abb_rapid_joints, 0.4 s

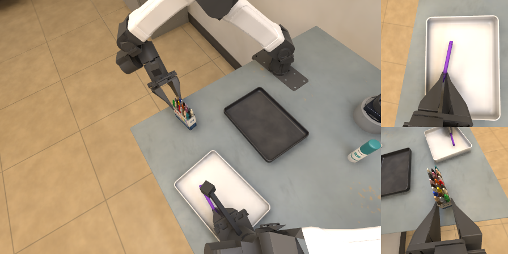R joints -31 47 75 84 50 53, 430 -362 55, 5 73 -69, 100 -7 0, 29. L joints 29 55 56 51 70 116, 516 -56 19, 8 -43 -90, -99 7 -13, 7. Camera 555 2 604, -18 -44 -88, -82 56 -11
T_ROB_R: MoveAbsJ [-31.0,46.7,75.3,83.8,49.7,53.3], vmax, fine, tool0;
T_ROB_R: g_MoveTo 28.6;
T_ROB_L: MoveAbsJ [28.5,55.1,56.0,51.5,70.1,115.6], vmax, fine, tool0;
T_ROB_L: g_MoveTo 6.7;

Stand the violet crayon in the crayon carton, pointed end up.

T_ROB_R: g_MoveTo 28.1;
T_ROB_L: MoveAbsJ [28.6,54.2,54.0,54.9,70.7,112.8], vmax, fine, tool0;
T_ROB_L: g_MoveTo 0.0;
